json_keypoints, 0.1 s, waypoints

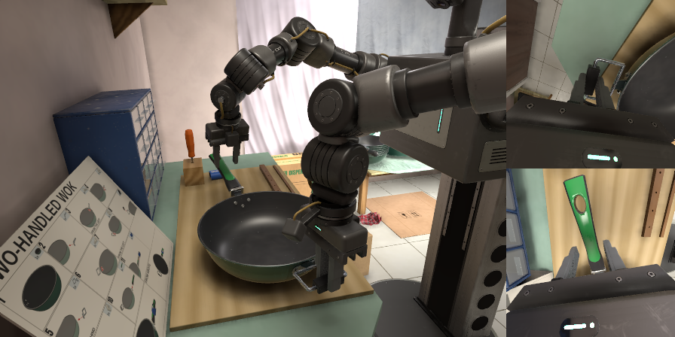R 641 -125 170, 8 -29 -95, -97 -25 0, 46. L 516 331 104, 0 0 -100, 27 -96 0, 19. Base. Camera 699 729 475, -15 -92 -36, -98 18 -5
{"right": {"points": [631.1, -90.6, 284.0, 672.5, -117.0, 169.7, 608.7, -133.5, 169.4]}, "left": {"points": [516.0, 331.9, 223.6, 521.2, 312.6, 103.7, 510.7, 350.2, 103.6]}, "base": [0.0, 0.0, 0.000]}

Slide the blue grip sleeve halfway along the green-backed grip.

{"right": {"points": [628.9, -148.7, 304.4, 676.3, -179.4, 191.2, 596.7, -176.1, 185.2]}, "left": {"points": [516.2, 331.9, 223.5, 518.7, 321.8, 103.5, 513.5, 341.1, 103.5]}, "base": [0.0, 0.0, -0.001]}
